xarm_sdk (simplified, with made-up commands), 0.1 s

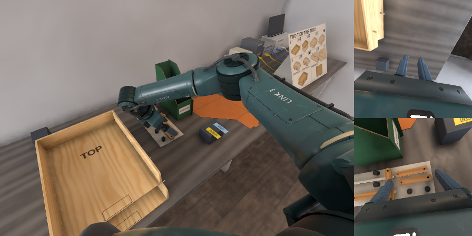R 553 -175 47, 14 -54 -83, -97 -26 0, 110. L 512 371 184, 0 0 -100, -24 97 0, 26. Base. Head -23 42. Camera 106 -33 499, 68 -30 -67, -40 -92 0
right.set_servo_cartesian([552.6, -175.2, 46.7, 179.7, -33.9, -74.9])
right.set_gripper_position(850)
left.set_servo_cartesian([512.2, 370.7, 183.9, -180.0, -0.3, -166.2])
left.set_gripper_position(199)
base.move(0.0, 0.0, 0.0)
head.move(-23.4, 41.9)

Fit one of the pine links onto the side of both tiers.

right.set_servo_cartesian([550.8, -176.5, 32.6, 179.7, -33.9, -74.8])
left.set_servo_cartesian([512.2, 370.7, 183.8, -179.9, -0.2, -166.2])
